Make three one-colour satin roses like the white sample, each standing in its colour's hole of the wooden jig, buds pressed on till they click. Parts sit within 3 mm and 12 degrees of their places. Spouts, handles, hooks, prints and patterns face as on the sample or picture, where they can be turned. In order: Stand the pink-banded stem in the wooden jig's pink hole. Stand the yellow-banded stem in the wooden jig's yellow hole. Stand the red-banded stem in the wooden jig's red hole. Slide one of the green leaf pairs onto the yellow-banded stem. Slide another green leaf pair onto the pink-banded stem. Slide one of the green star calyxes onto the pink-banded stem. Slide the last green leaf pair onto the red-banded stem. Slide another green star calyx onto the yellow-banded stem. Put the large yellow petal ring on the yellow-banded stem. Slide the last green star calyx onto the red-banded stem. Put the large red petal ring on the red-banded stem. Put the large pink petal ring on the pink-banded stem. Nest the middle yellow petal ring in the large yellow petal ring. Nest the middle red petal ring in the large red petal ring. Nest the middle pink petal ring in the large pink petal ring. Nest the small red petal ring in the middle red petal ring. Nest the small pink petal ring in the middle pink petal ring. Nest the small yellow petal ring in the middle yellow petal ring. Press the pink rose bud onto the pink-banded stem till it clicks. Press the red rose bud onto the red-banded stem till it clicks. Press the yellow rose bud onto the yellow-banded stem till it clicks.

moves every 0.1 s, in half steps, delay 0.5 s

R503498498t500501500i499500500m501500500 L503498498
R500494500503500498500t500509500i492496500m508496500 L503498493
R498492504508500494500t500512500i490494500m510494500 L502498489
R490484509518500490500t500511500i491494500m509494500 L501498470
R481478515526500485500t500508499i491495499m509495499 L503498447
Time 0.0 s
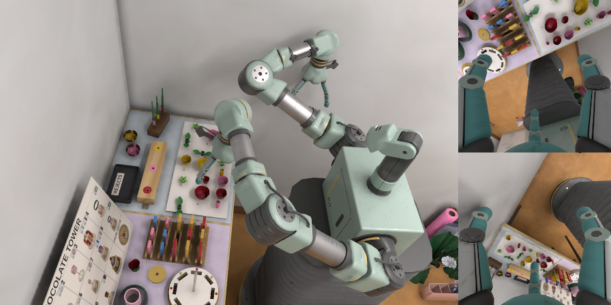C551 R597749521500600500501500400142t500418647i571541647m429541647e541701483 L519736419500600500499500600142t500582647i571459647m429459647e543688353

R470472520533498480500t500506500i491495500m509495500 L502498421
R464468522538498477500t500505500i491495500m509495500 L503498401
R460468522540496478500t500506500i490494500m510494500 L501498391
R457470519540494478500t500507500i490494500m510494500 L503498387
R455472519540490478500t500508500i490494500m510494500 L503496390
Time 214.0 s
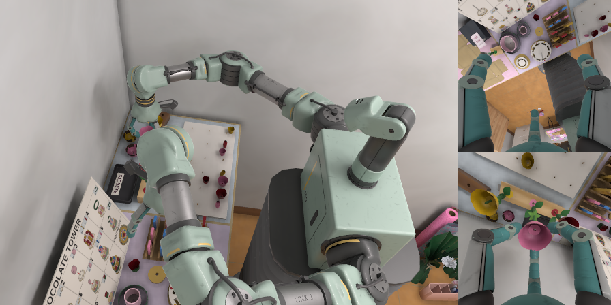C551 R456759468500600500478500402048t500468646i528516647m472515647e523701492 L486693353500600500503500600142t500582647i571459647m429459647e514646289

R503522498
R506524498i497497499m504499499
R504526499
R506526501
R504520499
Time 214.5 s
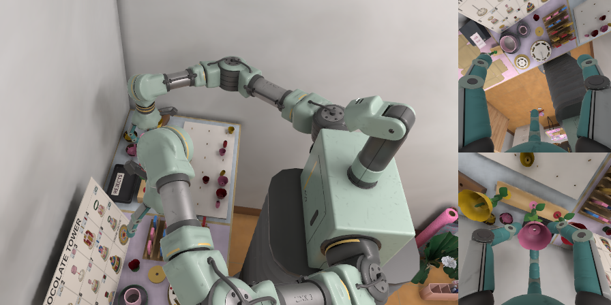C551 R456767468500600500478500402048t500468646i528516647m472515647e523705491 L486693353500600500503500600142t500582647i571459647m429459647e514646289

R503510498
R503504498
hold
hold
hold
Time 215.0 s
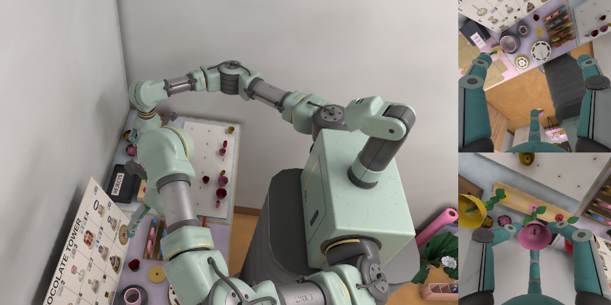C551 R457774469500600500478500402048t500468646i528516647m472516647e524709490 L486693353500600500503500600142t500582647i571459647m429459647e514646289

Rt500502499i497498499m502498499
Rt500501500i499499500m501499500
Rt500499500i501500500m499500500
Rt500498500i502501500m498502500
Rt500497500i503502500m497502500
Rt500496500i504502500m496503500
Ri504503500m496502500
hold
Rt500499500
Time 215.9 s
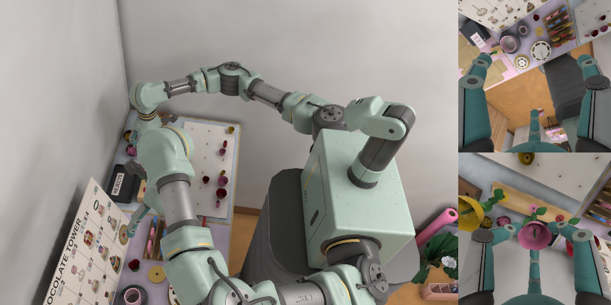C551 R457775469500600500478500402049t500467646i529516647m472516647e524710490 L486693353500600500503500600142t500582647i571459647m429459647e514646289

R503492498
R503488498
R502482496
R502474496t500504501i496498500m504498500
R503464498i495497500m505497500
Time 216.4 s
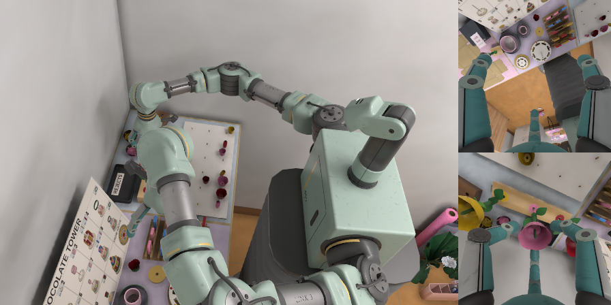C551 R457775469500600500478500402060t500462646i533519647m467519647e524710490 L486693353500600500503500600142t500582647i571459647m429459647e514646289

R507452500t500505500
R516444505i495497499m504497499
R531442512i498499500m501499500
R557460523
R579488534
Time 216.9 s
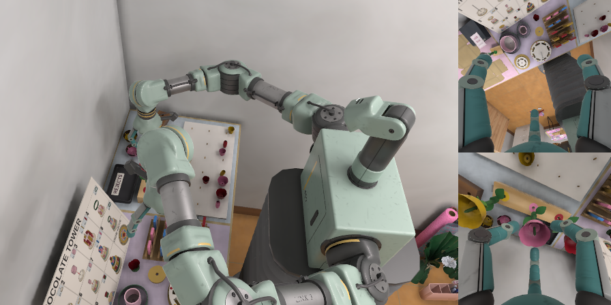C551 R457772468500600500478500402058t500464647i532519647m468519647e524709491 L486693353500600500503500600142t500582647i571459647m429459647e514646289

R596526543
R600552545
R595578542
R583592536
R567606527
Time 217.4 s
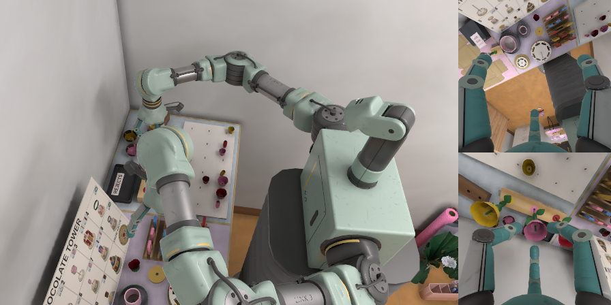C551 R465762472500600500478500402049t500467647i528516647m472516647e531703498 L486693353500600500503500600142t500582647i571459647m429459647e514646289

R553612521
R537612513
R524602509e504538492
R512582503
R507558502
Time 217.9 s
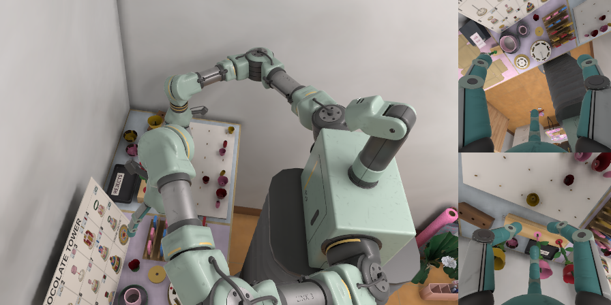C551 R483777481500600500478500402049t500467647i528516647m472516647e546707508 L486693353500600500503500600142t500582647i571459647m429459647e514646289

R503534498
R503516498
hold
R502498499
hold
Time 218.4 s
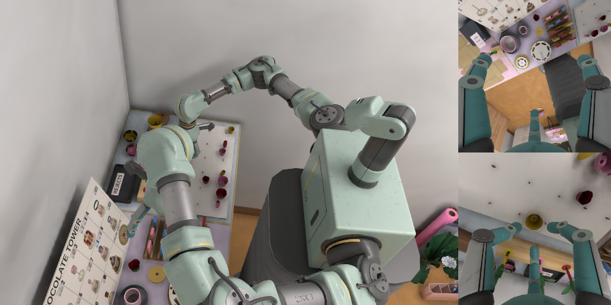C551 R489800484500600500478500402049t500467647i528516647m472516647e551716508 L486693353500600500503500600142t500582647i571459647m429459647e514646289

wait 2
R502500499
R500508497
R500524497
R500536497
R502538499
R502530499t500503500i498499500m503499500
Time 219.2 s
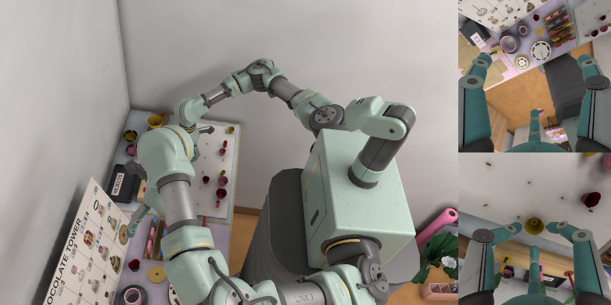C551 R489803484500600500478500402049t500467647i528516647m472516647e550718508 L486693353500600500503500600142t500582647i571459647m429459647e514646289

R502520499t500503499i495497498m505498498
R503512498t500503500i498499500m502499500
Rt500502500i496498499m503498499
Rt500499501i501500501m499501501
Rt500500501m500500501
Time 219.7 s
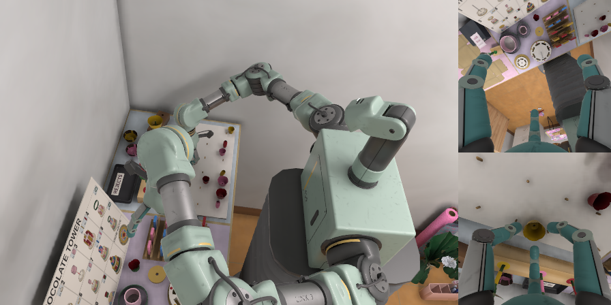C551 R488810484500600500478500402049t500467647i528516647m472516647e549721506 L486693353500600500503500600142t500582647i571459647m429459647e514646289

Rt500504500i497498500m502499500
Rt500506500i495498500m504497500
Rt500506500m504497500
Rt500503500i498499500m501499500
Rt500503498i496497498m504498498
Rt500503498
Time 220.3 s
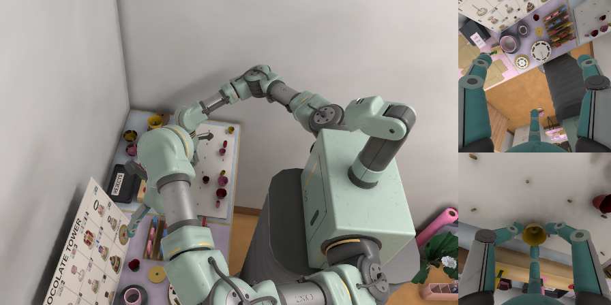C551 R489813484500600500478500402043t500470647i525514647m475515647e549723505 L486693353500600500503500600142t500582647i571459647m429459647e514646289

hold
hold
R500494497
R500490497
R500482497
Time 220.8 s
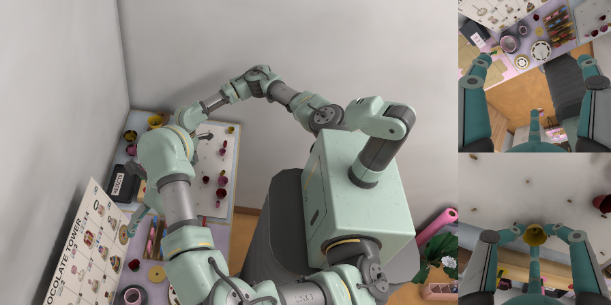C551 R489812484500600500478500402035t500475647i522513647m477514647e549723505 L486693353500600500503500600142t500582647i571459647m429459647e514646289

R502474499
R502464499500498500500
R500452500500496500500
R496436501500492500500
R490420503500486500500
R482402506500478500500
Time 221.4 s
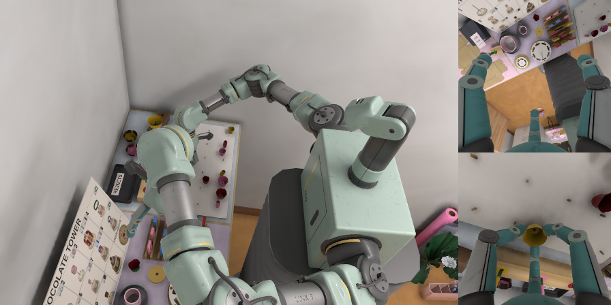C551 R488811484500600500478500402035t500475646i522512646m477513646e549722506 L486693353500600500503500600142t500582647i571459647m429459647e514646289

R477386509500472500500
R471376511500466500500
R466372515500462500500
R459374518500458500500
R448380523500460500500
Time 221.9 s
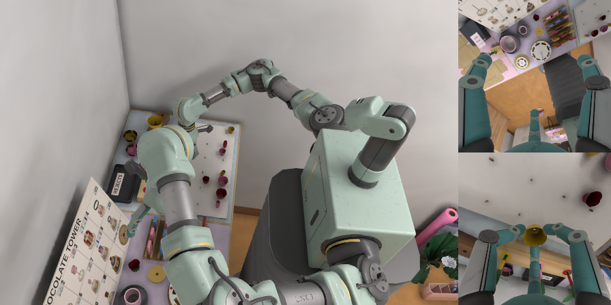C551 R487801484500600500482500402035t500475646i522512646m477514646e550717508 L486693353500600500503500600142t500582647i571459647m429459647e514646289

R434396529500462500500
R425416533502468499500
R424438531502474499500
R430454529500482500500
R448474521501488502500
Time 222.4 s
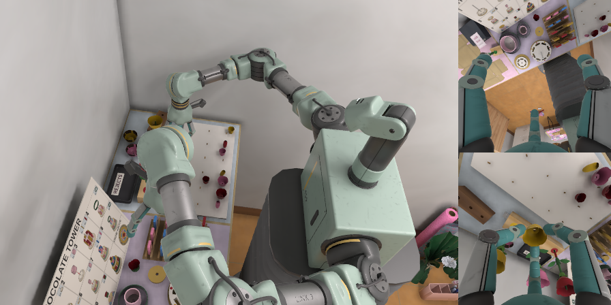C551 R479773488500600500511500401035t500475646i522512646m477514646e546706509 L486693353500600500503500600142t500582647i571459647m429459647e514646289

R468490514
R486498505
R497500502
hold
hold
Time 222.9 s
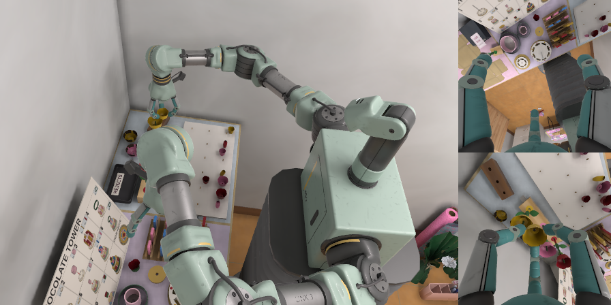C551 R465758495501600499531499405035t500475646i522512646m477514646e535702502 L486693353500600500503500600142t500582647i571459647m429459647e514646289

hold
hold
hold
hold
R503500498
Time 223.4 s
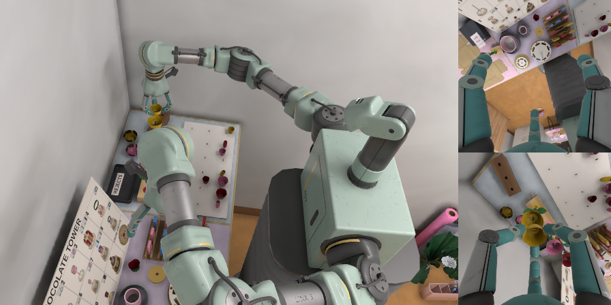C551 R460757497500600500534500406035t500475646i522512646m477514646e531702499 L486693353500600500503500600142t500582647i571459647m429459647e514646289

R502508499
R499522498
R496534498
R496540498
R499538498
R502530499
R503522498
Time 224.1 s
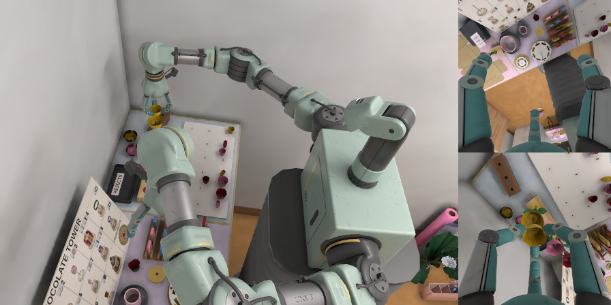C551 R460758497500600500534500406035t500475646i522512646m477514646e531702499 L486693353500600500503500600142t500582647i571459647m429459647e514646289

R503518498
R505518496
R504516495
hold
R502502496
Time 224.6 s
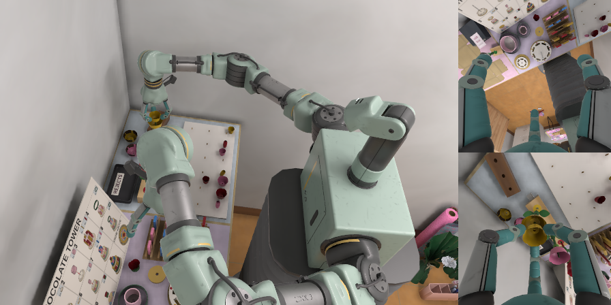C551 R459767497500600500534500406035t500475646i522512646m477514646e530706497 L486693353500600500503500600142t500582647i571459647m429459647e514646289

R503498498
hold
Ri496499499m503497499
hold
Rt500502499i497499499m502498499
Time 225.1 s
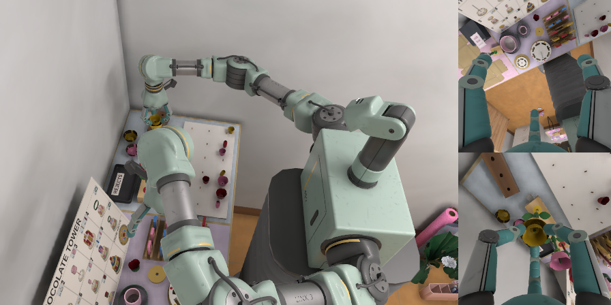C551 R459771497500600500534500406035t500475646i522512646m477514646e530709497 L486693353500600500503500600142t500582647i571459647m429459647e514646289

Rt500501500i499499500m501500500
Rt500499500i501500500m500501500
Rt500498500i502501500m499501500
Rt500496500i504501500m497502500
Rt500495500i504502500m496502500
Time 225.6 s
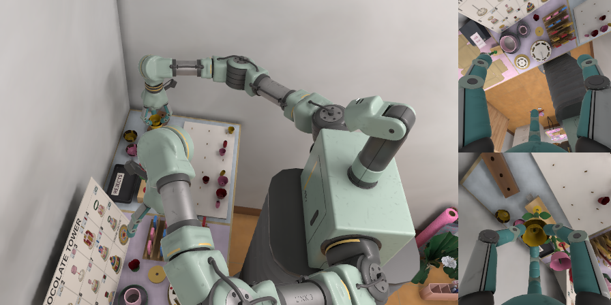C551 R459771497500600500534500406035t500475646i521513646m477513646e530709497 L486693353500600500503500600142t500582647i571459647m429459647e514646289

Ri505503500m496502500
Rt500497500m498501500
hold
hold
hold
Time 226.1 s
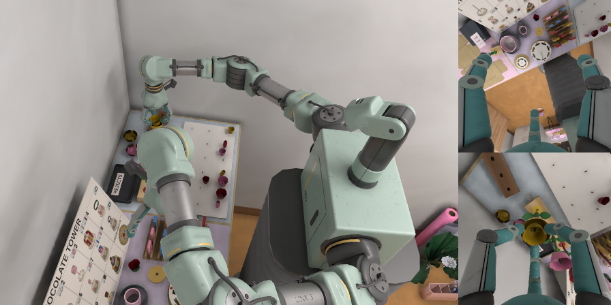C551 R459771497500600500534500406041t500471647i524514646m475515646e530709497 L486693353500600500503500600142t500582647i571459647m429459647e514646289

R503494498
R503492498
R503486498
R503478498500502500500
R510468493500504500500
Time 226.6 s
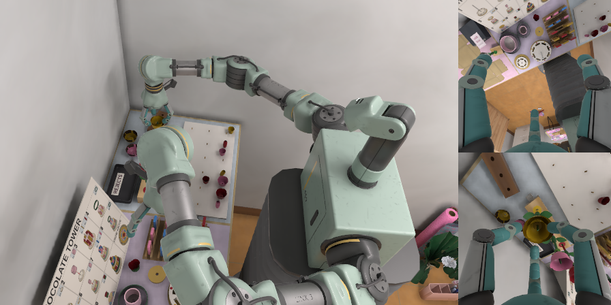C551 R459771497500600500534500406048t500468647i528516646m472516646e530709497 L486693353500600500503500600142t500582647i571459647m429459647e514646289

R518460487500508500500
R539468472500514500500
R558482457500520500500
R577508443500526500500e551492539
R587528436500532500500e548500534
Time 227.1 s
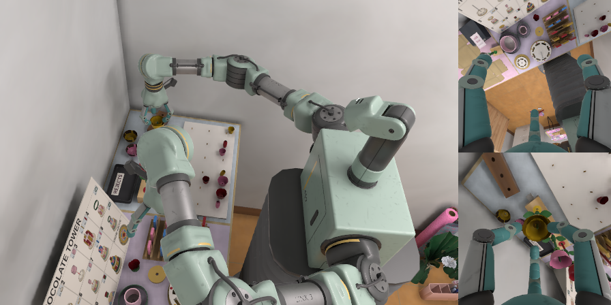C551 R459769497500600500533500406049t500468647i528516646m472516646e530708497 L486693353500600500503500600142t500582647i571459647m429459647e514646289

R590542434499538498500
R589548432499542498500
R586550434499544498500
R584550436500546500500
R583548437498546501500
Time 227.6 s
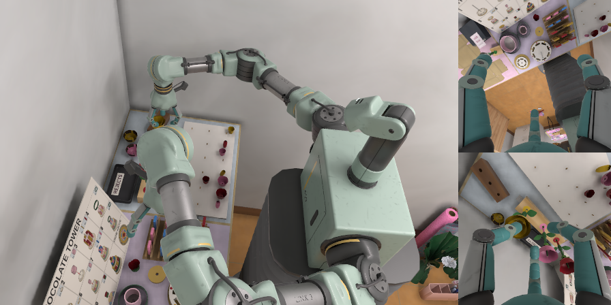C551 R471767488499600501517501402049t500468647i528516646m472516646e540705505 L486693353500600500503500600142t500582647i571459647m429459647e514646289

R583548437498546501500
R584548436497544500500
R584548436499544498500
R587550436499544498500
R587552433500544500500
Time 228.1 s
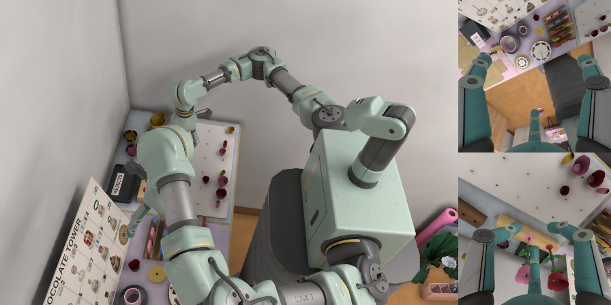C551 R488777475500600501488501401049t500468647i528516646m472516646e548707509 L486693353500600500503500600142t500582647i571459647m429459647e514646289

R587552433500540500500
R586550434500534500500
R575548443500528500500
R563542451500522500500
R544536465
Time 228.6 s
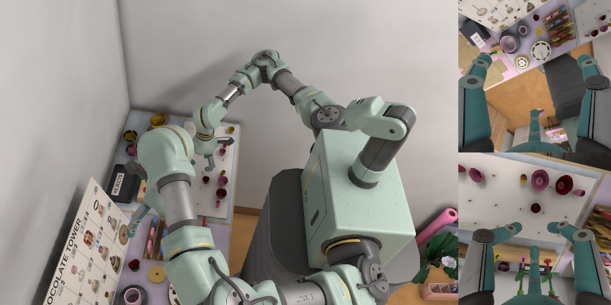C551 R506788462500600500456500410049t500468647i528516647m472516646e553711511 L486693353500600500503500600142t500582647i571459647m429459647e514646289

R529526479500506500500
R515518489
R506508495
R502502499
hold
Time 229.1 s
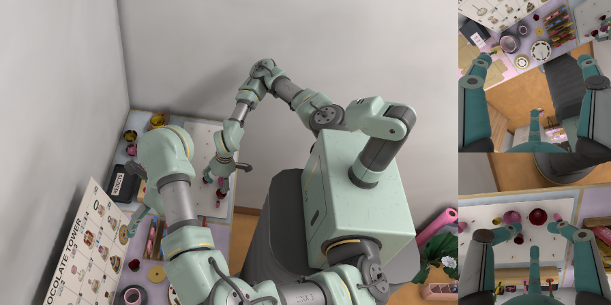C551 R522800449500600500436500423049t500468647i528516646m472516646e554719509 L486693353500600500503500600142t500582647i571459647m429459647e513646289

hold
hold
R502502499
R500510500
R499524498
R499536498
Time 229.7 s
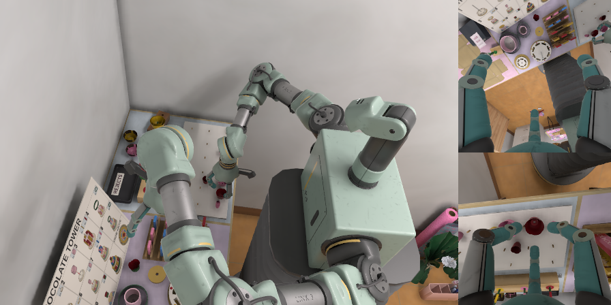C551 R525803447500600500435500424049t500468647i528516647m472516646e554723508 L486693353500600500503500600142t500582647i571459647m429459647e513646290

R499540498
R502534499t500503500i497498500m502499500
R502522499t500504499i496498499m504498499
R502512499t500502500i498499500m502499500
Rt500503499i497498499m503498499
Rt500499500i501500500m499500500
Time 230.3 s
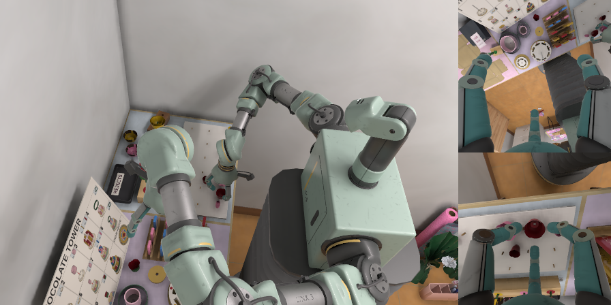C551 R524808448500600500435500424049t500468647i528516647m472516646e554724507 L486693353500600500503500600142t500582647i571459647m429459647e513646290

Rt500500501i500500501m500500501
Rt500503501i497498501m503499501
hold
Rt500506500i495497500m504498500
Rt500506500i495497500m504497500
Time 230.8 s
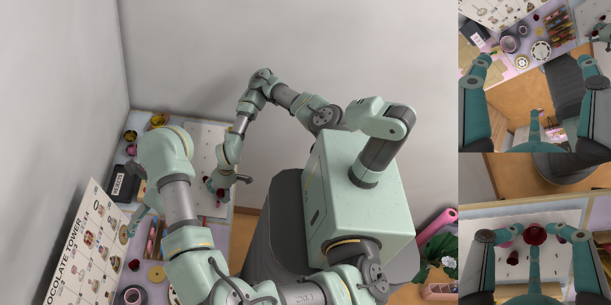C551 R524813448500600500435500424042t500471646i525514646m475514646e554727506 L486693353500600500503500600142t500582647i571459647m429459647e513646290

Rt500502499i498499499m501499499
Rt500504498i494496497m505497498
hold
hold
Ri496497498
R503498498
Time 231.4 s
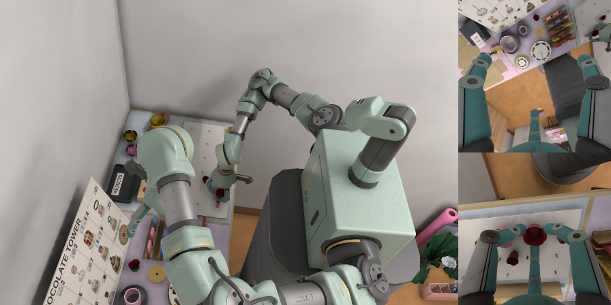C551 R524813448500600500435500424035t500475648i523513648m478513647e554727506 L486693353500600500503500600142t500582647i571459647m429459647e513646289

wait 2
R502494499
R502490499
R502484499
R502476499
R500466497500502500500
R498456497
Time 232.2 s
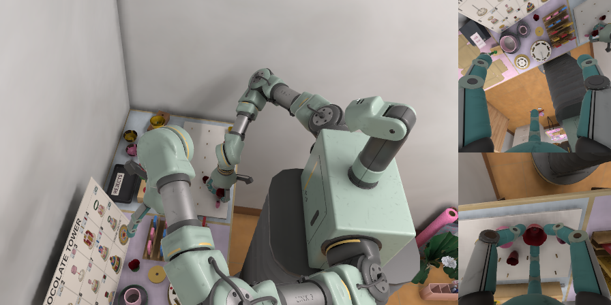C551 R524813448500600500435500424035t500475647i522513646m478513646e554727506 L486693353500600500503500600142t500582647i571459647m429459647e513646290

R488442497500506500500
R473432497500510500500
R452420498500518500500
R432416498500522500500
R413414497500528500500
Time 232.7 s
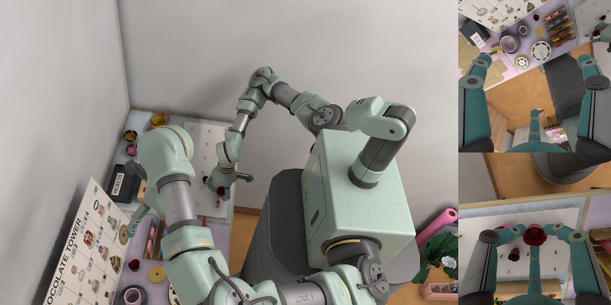C551 R524808448500600500435500424035t500475647i522513646m478513646e554725507 L486693353500600500503500600142t500582647i571459647m429459647e513646290

R402418495500532500500
R396422494500534500500
R395424495500536500500
R393424497500536500500
R392424495500536500500
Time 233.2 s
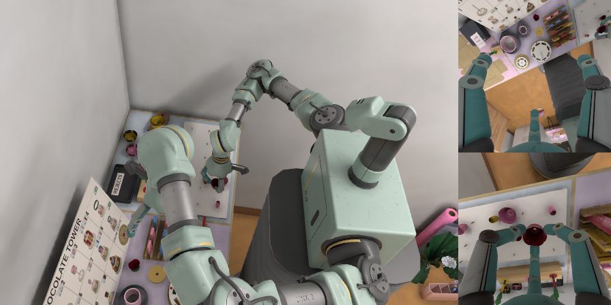C551 R517795448500600500428500430035t500475647i522513646m478513646e550718507 L486693353500600500503500600142t500582647i571459647m429459647e513646290

R392426495500536500500
R395426495501534502500
R396428497501530502500
R403432497501526502500
R415442496500520500500i496496499m505498499
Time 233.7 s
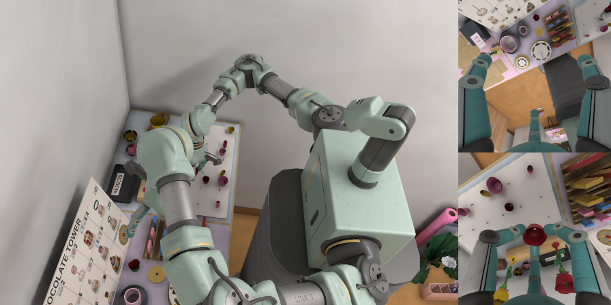C551 R494778447500600500413500451035t500475647i522513646m478513646e537710502 L486693353500600500503500600142t500582647i571459647m429459647e513646290

R430454496501514502500
R452472498
R470488500
R487498499
R496500498
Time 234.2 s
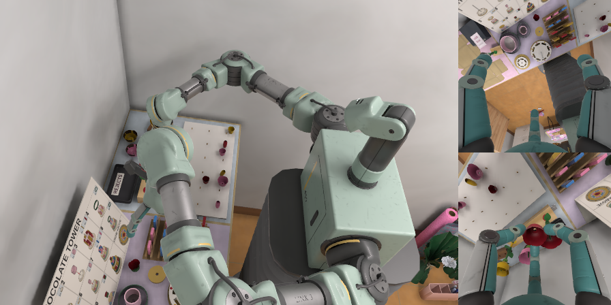C551 R470763447500600500403500474035t500475647i522513646m478513646e524701492 L486693353500600500503500600142t500582647i571459647m429459647e514646289

hold
hold
hold
hold
hold
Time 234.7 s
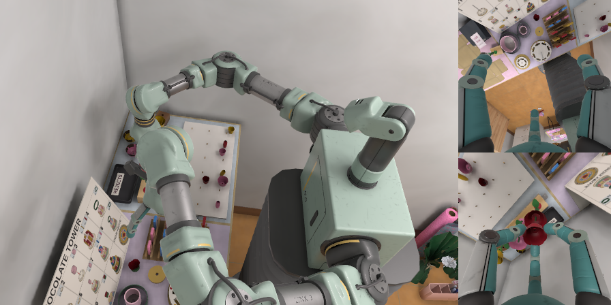C551 R459757446500600500402500480035t500475647i523513647m479513647e518697486 L486693353500600500503500600142t500582647i571459647m429459647e514646289

R502502499500502500500
R503508500
R503522500500504500500
R500534500500504500500
R500540500500504500500
R500538500500504500500i495497498m503497498
R502530499500504500500
R502524499500504500500
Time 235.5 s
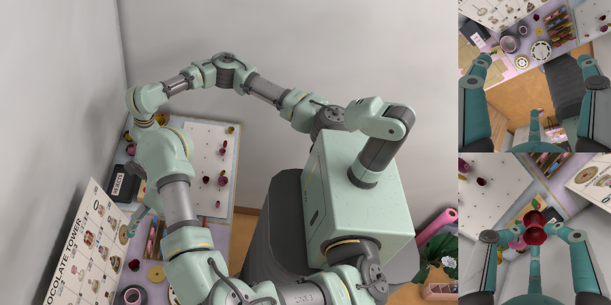C551 R458758446500600500402500481035t500475647i523512647m479513647e518698486 L486693353500600500503500600142t500582647i571459647m429459647e514646289

R503520498
R504518499500502500500
R503514498
R502508499
hold
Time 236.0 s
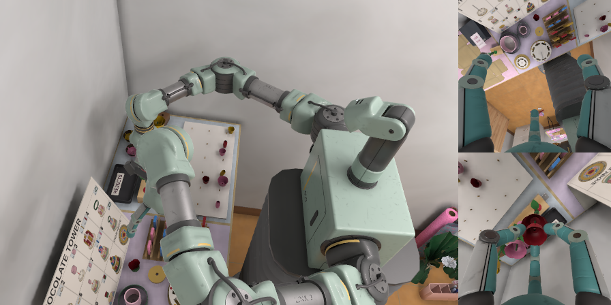C551 R458767447500600500401500484035t500475647i523513647m479513646e518703485 L486693353500600500503500600142t500582647i571459647m429459647e514646289

hold
R503498498
hold
hold
hold
